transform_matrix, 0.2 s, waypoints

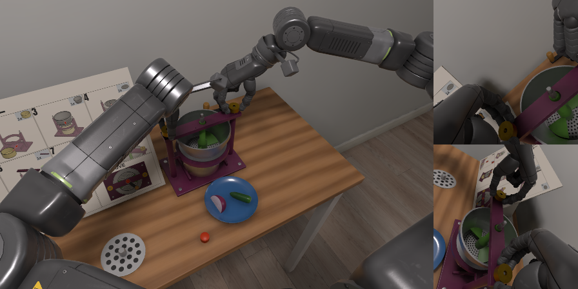R 532 -17 186, 0 -1 -100, 43 90 0, 21, tips 14 29 124, 24 65 125, 6 65 125, -10 40 63, -21 39 58. L 534 160 187, -1 0 -100, -99 13 1, 20, tips 17 -29 124, 23 -62 124, 6 -64 125, -10 -40 63, -21 -39 57. Base. Camera 73 301 666, 57 -34 -75, -48 -87 2
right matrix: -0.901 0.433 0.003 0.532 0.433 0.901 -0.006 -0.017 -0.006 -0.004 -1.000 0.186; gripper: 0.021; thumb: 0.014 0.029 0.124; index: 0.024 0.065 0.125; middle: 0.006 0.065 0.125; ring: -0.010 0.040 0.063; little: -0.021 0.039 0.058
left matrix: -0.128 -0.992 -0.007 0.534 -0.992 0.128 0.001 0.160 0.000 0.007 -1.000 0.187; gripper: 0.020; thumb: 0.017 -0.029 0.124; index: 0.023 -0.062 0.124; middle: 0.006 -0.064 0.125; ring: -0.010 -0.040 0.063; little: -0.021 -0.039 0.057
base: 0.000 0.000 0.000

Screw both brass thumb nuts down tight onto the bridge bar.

right matrix: -0.635 0.773 -0.002 0.532 0.773 0.635 -0.002 -0.016 -0.001 -0.003 -1.000 0.186; gripper: 0.006; thumb: 0.017 0.044 0.120; index: 0.023 0.057 0.123; middle: 0.006 0.058 0.122; ring: -0.010 0.040 0.062; little: -0.020 0.039 0.056
left matrix: -0.535 -0.845 -0.006 0.536 -0.845 0.535 0.000 0.162 0.004 0.005 -1.000 0.188; gripper: 0.005; thumb: 0.016 -0.044 0.119; index: 0.022 -0.057 0.123; middle: 0.006 -0.057 0.122; ring: -0.010 -0.040 0.061; little: -0.020 -0.040 0.054
